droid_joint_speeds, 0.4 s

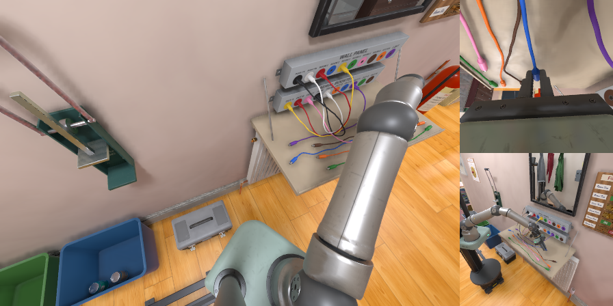R joints -14 60 -32 56 18 36 15, 845 -50 923, 53 -24 -81, 37 93 -3, 11. Torso joints 480. Camera -12 190 1476, 42 31 -85, 59 -81 0

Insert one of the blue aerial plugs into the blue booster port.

[0.00, -0.25, 0.22, 0.22, 0.02, -0.15, -0.76, 1.00, -0.001]
